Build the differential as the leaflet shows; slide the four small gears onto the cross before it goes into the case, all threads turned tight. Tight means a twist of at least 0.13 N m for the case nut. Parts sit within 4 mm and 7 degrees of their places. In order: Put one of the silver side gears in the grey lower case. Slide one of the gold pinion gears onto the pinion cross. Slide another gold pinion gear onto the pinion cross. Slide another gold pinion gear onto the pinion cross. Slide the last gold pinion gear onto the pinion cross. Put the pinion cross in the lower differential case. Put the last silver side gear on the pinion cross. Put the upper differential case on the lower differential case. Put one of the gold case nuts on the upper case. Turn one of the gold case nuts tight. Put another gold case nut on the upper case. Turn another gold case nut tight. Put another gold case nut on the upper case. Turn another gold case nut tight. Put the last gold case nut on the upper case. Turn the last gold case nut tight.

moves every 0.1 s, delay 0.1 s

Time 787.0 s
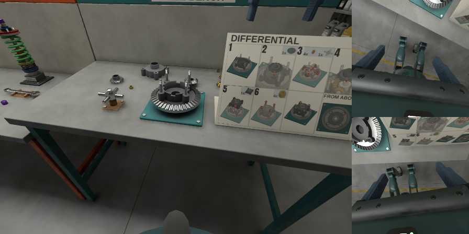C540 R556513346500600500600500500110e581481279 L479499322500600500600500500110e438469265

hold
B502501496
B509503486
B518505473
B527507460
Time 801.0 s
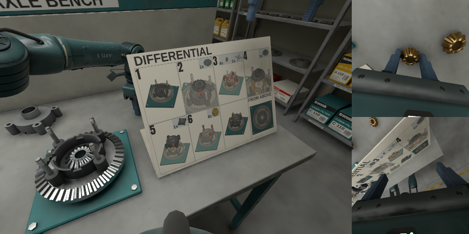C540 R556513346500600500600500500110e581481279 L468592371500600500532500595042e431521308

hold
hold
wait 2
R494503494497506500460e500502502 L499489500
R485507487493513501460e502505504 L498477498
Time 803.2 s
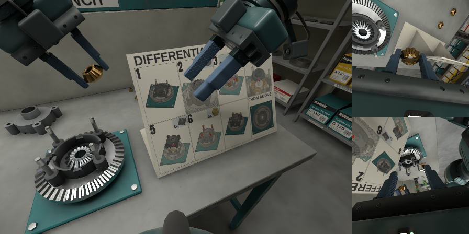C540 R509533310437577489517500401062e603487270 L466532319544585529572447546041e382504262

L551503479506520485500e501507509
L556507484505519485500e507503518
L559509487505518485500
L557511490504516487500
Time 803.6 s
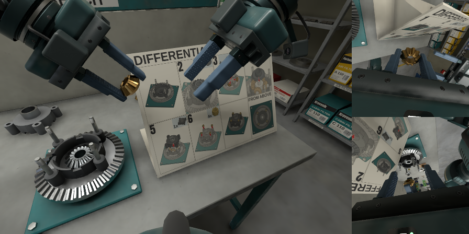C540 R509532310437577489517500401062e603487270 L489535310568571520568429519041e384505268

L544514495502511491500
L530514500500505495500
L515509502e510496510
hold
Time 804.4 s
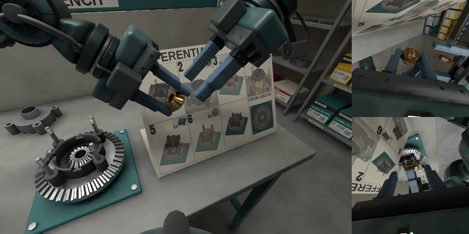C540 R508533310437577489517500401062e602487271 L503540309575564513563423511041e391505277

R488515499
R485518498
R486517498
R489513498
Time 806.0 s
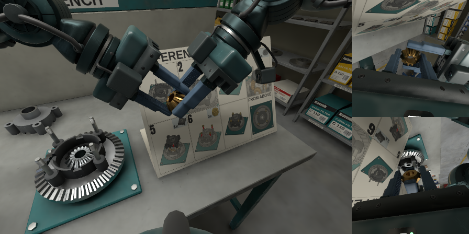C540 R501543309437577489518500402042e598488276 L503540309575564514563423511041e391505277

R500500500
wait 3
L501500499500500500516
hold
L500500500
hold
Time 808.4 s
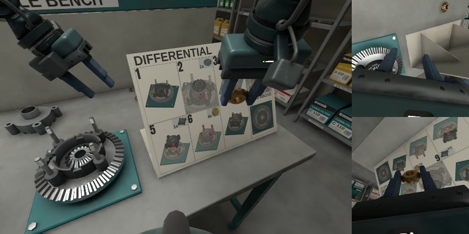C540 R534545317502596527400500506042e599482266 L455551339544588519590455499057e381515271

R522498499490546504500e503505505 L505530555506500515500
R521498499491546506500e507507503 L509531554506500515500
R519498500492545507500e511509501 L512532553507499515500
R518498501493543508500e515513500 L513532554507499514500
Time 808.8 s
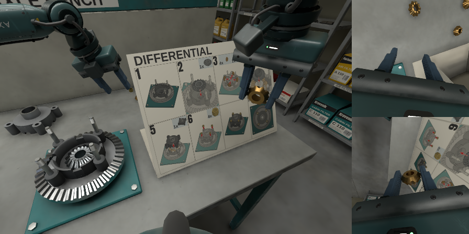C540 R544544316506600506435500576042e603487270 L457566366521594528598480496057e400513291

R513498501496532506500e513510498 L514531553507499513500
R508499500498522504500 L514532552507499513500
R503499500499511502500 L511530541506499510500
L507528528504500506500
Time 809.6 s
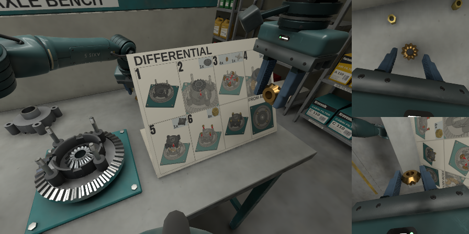C540 R549544317500600500466500594042e607490269 L463584391502593538600500497057e424522306

L501501501
L501508502
L501515504500500501500
L500517506
L500513505
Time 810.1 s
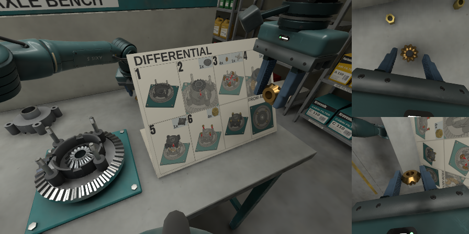C540 R549544317500600500466500594042e607490269 L464588392501593538600500497057e426525307

L500507503
L500502501
L500500500
L500500500500500500460
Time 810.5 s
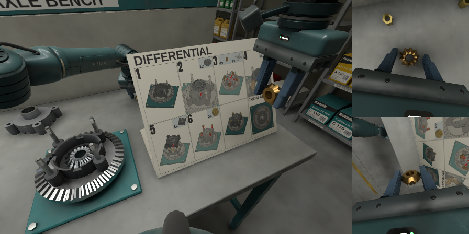C540 R549544317500600500466500594042e607490269 L464591394501593538600501497057e427527308

L500500500500500500460
L500500500500500500460
L500500500500500500460
L500500500500500500490
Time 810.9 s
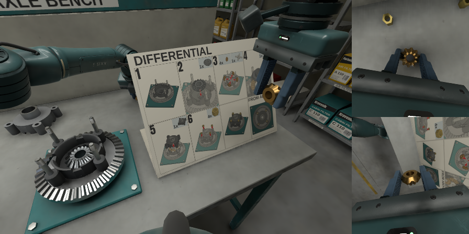C540 R549544317500600500466500594042e607490269 L464591394501593538600501497041e427527308

L500500500500500500490
L500500500500500500490
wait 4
L499490496
L498480490
L493472479
L486469468499500500500e469469481
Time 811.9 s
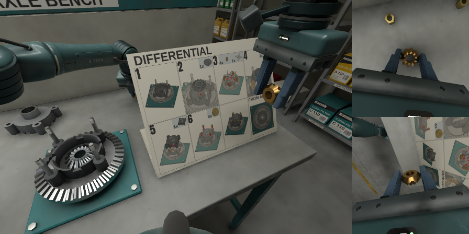C540 R549544317500600500466500594042e607490269 L463586390501593538600501496041e422521305

L482469460496499500500
L483471456494499500500
L484473454491499500500
L484472451489499500500
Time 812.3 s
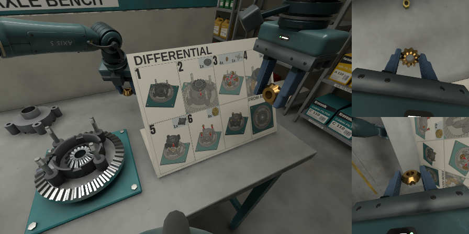C540 R549544317500600500466500594042e607490269 L456572373500594533600501497041e408510295

L485472451488499500500
L485472451488499500500e480486477
L485472451488499500500e481486475
L485472451488499500500e482490476
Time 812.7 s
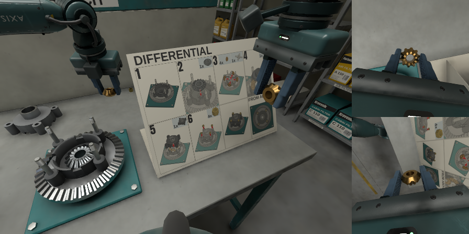C540 R549544317500600500466500594042e607490269 L449560351500599516600500499041e398504284

L486473452488499500500e483493477
L487474455489499500500e485494479
L492484472e491496487
L498494490
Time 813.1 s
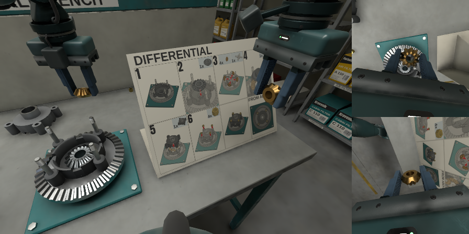C540 R549544317500600500466500594042e607490269 L443549332500600502600500500041e392502276

hold
L500500500499500500500
hold
B499501501
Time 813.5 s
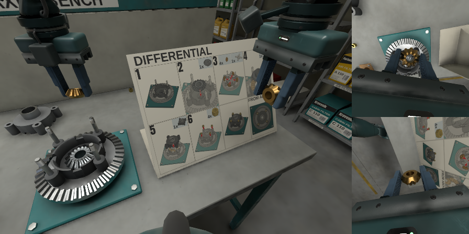C540 R549544317500600500466500594042e607490269 L443549330500600500600500500041e392502276

B498504502
L500499500 B498507503
B497509504
B496512505
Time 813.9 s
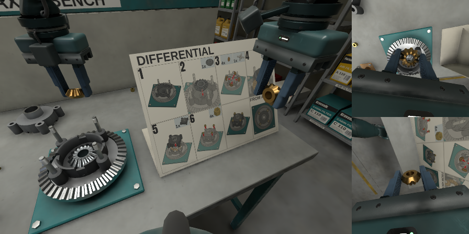C540 R549544317500600500466500594042e606490269 L443549331500600500600500500041e391502275

B495515507
B495517508
B494519509
B493522510
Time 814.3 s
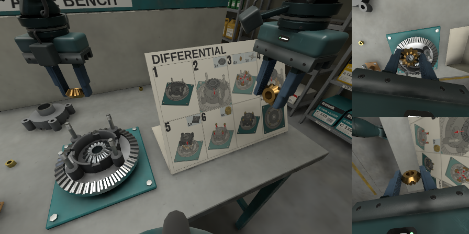C540 R549544317500600500466500594042e605490269 L443549331500600500600500500041e390502275

B492524511
B491525512
B490528513
B490530513
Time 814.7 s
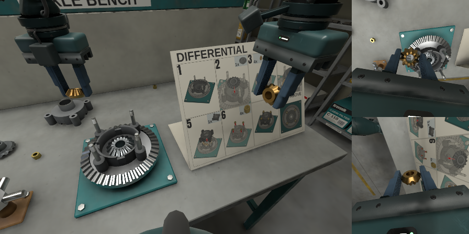C540 R549544317500600500466500594042e607490269 L443549331500600500600500500041e392502276

B490531514
B489532515
B488534516
B488536517
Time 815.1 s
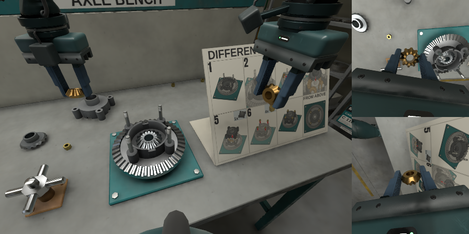C540 R549544317500600500466500594042e606490269 L443549331500600500600500500041e392502276

B488536517
B487538517
B487538517
B487538518
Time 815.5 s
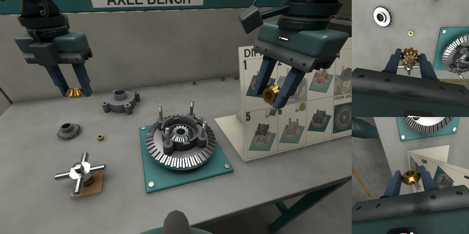C540 R549544317500600500466500594042e604490269 L443549331500600500600500500041e389502274

B487539518
B487539518
B487538517
B487539518
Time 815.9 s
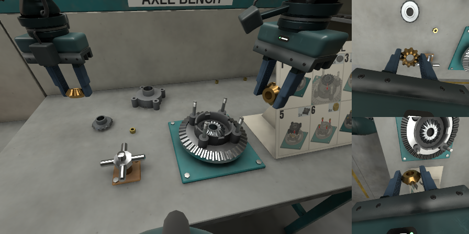C540 R549544317500600500466500594042e604490269 L443549331500600500600500500041e389502274

B487538517
B487537517
B487536517
B488536517
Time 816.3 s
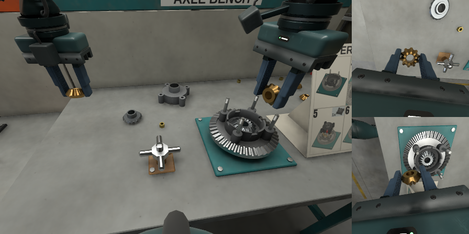C540 R549544317500600500466500594042e604490269 L443549331500600500600500500041e389502274

B489534516
B489532515
B489532514
B490530514
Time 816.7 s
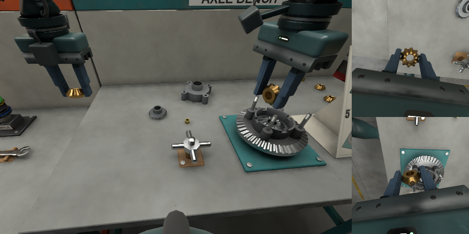C540 R549544317500600500466500594042e604490269 L443549331500600500600500500041e390502274

B491528513
B491526512
B492524511
B493522510
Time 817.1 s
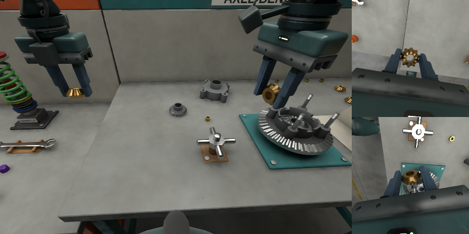C540 R549544317500600500466500594042e607490269 L443549331500600500600500500041e392502276

B494519509
B494517508
B495515507
B496512505
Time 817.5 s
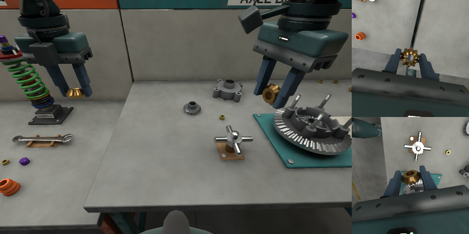C540 R549544317500600500466500594042e607490269 L443549331500600500600500500041e392502276

B497509504
B498507503
B499504502
hold
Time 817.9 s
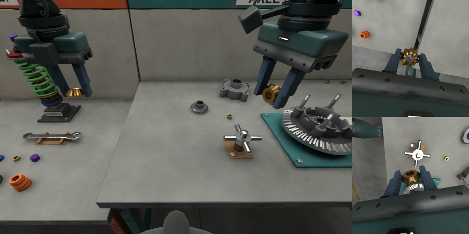C540 R549544317500600500466500594042e607490269 L443549331500600500600500500041e392502276

hold
hold
hold
hold
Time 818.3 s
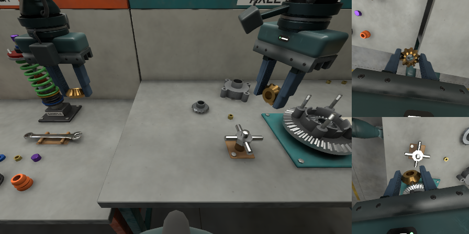C540 R549544317500600500466500594042e607490269 L443549331500600500600500500041e392502276

R495507502500503500500
R487517505500506500500
R478530508500511500500
R471541511500515500500
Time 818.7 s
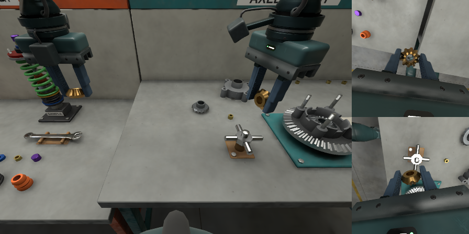C540 R543551319500600500475500597042e603490273 L443549331500600500600500500041e392502276

R467547512500517500500
R469547511501516500500
R478547508501511501500
R488545505501506501500
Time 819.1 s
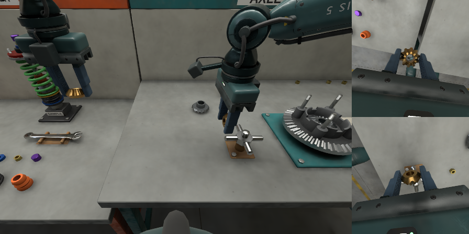C540 R531570323501600500495500600042e593491283 L443549331500600500600500500041e392502276

R495536502500503501500e489508513
R499524500e493505508
R500511500e498503504
R500504500e499502502
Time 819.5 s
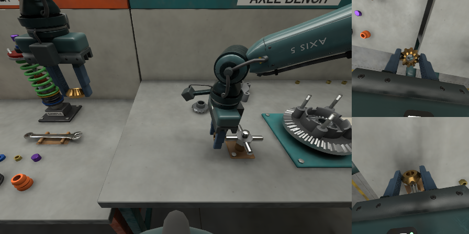C540 R529584324500600500499500600042e587495290 L443549331500600500600500500041e392502276

hold
hold
R503499500
R505499500
R508499500
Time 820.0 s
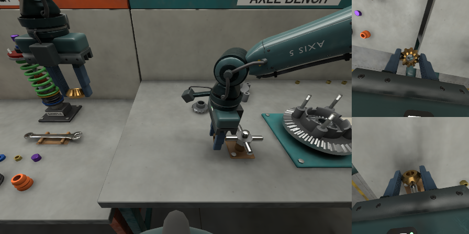C540 R530584324500600500499500600042e588495290 L443549331500600500600500500041e392502276

R510499500501500499500
R513499500
R515500500
R515500499
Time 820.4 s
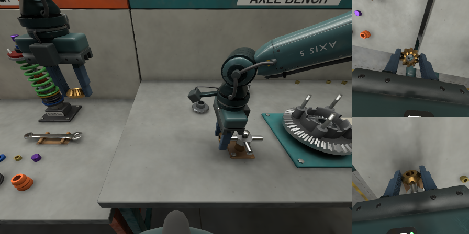C540 R535584324500600501499499600042e592495287 L443549331500600500600500500041e392502276

R513500499
R507500500
hold
hold
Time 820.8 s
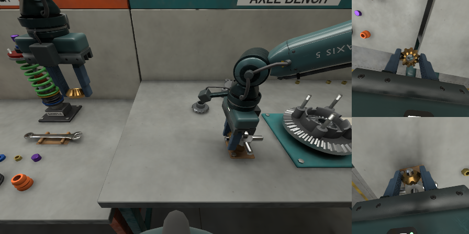C540 R539584324500600501499499600042e595496286 L443549331500600500600500500041e392502276

hold
R500500500500500500510
hold
hold
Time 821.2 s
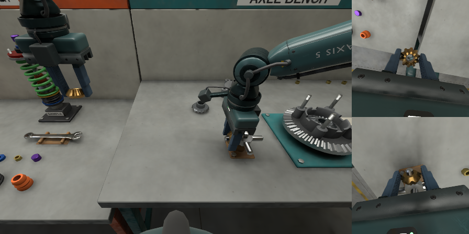C540 R539584324501600501499499600052e595496286 L443549331500600500600500500041e392502276

hold
hold
hold
R500491500
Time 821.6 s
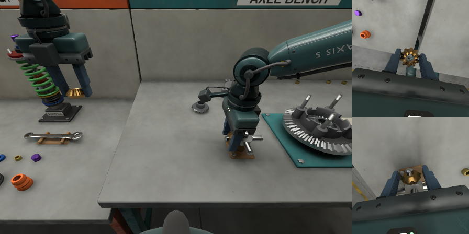C540 R539584324500600501499499600052e595496286 L443549331500600500600500500041e392502276

R500481500
R500471500500499500500
R499465500499496499500
R498466500500487497500
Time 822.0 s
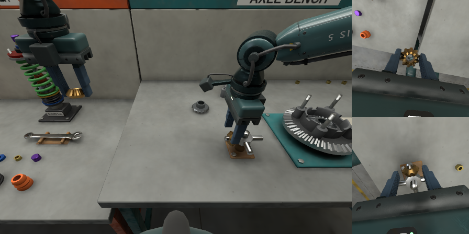C540 R539575324501600501498499600052e596493283 L443549331500600500600500500041e392502276

R497472500501478496510
R496478500501469494500
R495482501503461492500
R493485501505457492500
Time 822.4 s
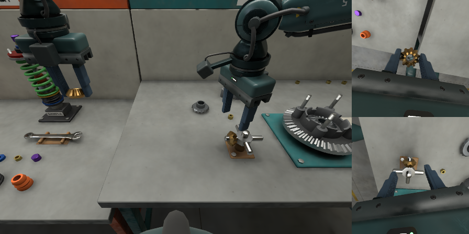C540 R537562324508599506453499588062e594490281 L443549331500600500600500500041e392502276

R493485501506456492500e497495497
R492485502506457493500e501496495
R491486503507457495500e507500495 L502499500500500499500
R491486503508457497500e513504494 L511498498501498496500
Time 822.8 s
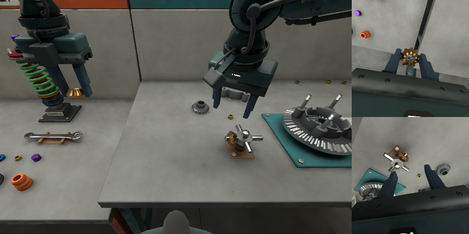C540 R534555325509597523408500539062e595489280 L443549331500600500600500500041e392502276

R490485502509457498500e517507493 L523496496503495491500
R488484501509457500500e520511493 L541493493506492484500
R487485500509457501500e522515494 L556490491508490478500
R487485500509456503500e524519495 L564487490510489475500
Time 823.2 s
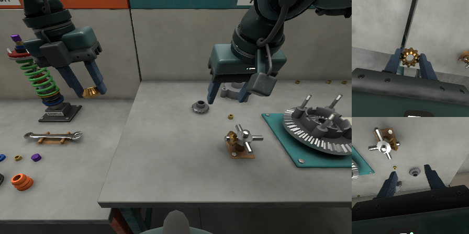C540 R529549326493593536402499482062e601492277 L456547328518598507598482509041e391502275

R487485499508456504500e523522497 L566486490512489474500
R487485498507457505500e520524500 L565486490514489475500
R487485497506457506500e516525503 L563485490514490476500
R488485496505459507500e511523506 L559486491514492479500
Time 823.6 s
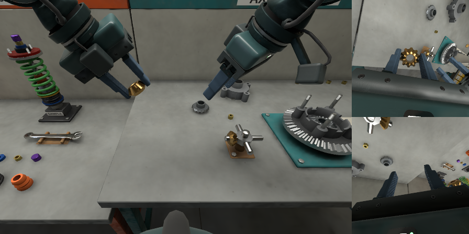C540 R523541325460587530440500420062e612504277 L488540324552579534579441517041e392499273

R489486496504462507500e505520509 L555487493514493481500
R490486495502462508500e500519513 L547495494511495485500
R490486494501461508500 L536506497506498492500
R491488495501467507500 L522509500503500497500
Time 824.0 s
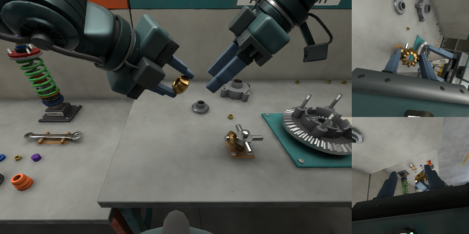C540 R519535323441580507487499401062e613510280 L507538321563561548564425512041e400491274

R494492496500477505500 L508505501
R497496497500487503500
hold
L500500500
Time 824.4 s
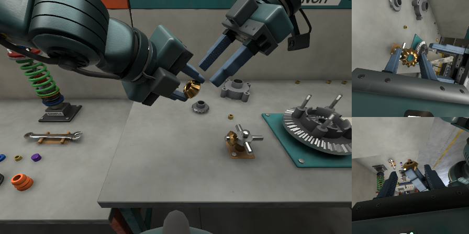C540 R517533321436576488517500402062e610515287 L511540321564560549563423511041e405488276

hold
hold
R498503500500500499500
R494508500
R490514500500501499500
